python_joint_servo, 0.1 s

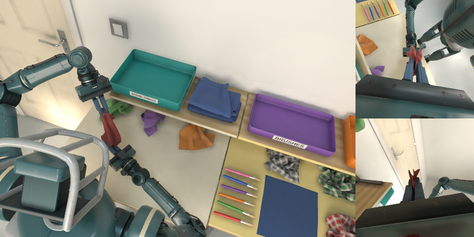R joints 26 27 -62 116 78 1 137, 379 107 219, 37 90 22, -93 38 -1, 4. L joints 116 37 -83 90 140 -97 -59, 381 85 433, -29 -41 -86, -82 58 0, 8. Torso joints 325. Base. Camera -83 -305 1167, 59 14 -80, 33 -94 7
right.servo_j([0.447, 0.464, -1.088, 2.021, 1.365, 0.009, 2.385])
right.gripper.move(0.004)
left.servo_j([2.023, 0.640, -1.455, 1.572, 2.444, -1.697, -1.037])
left.gripper.move(0.008)
torso.move(0.325)
base.move(0.000, 0.000, 0.000)

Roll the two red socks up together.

right.servo_j([0.440, 0.460, -1.075, 2.023, 1.352, -0.012, 2.372])
right.gripper.move(0.000)
left.servo_j([2.020, 0.667, -1.449, 1.611, 2.446, -1.689, -1.028])
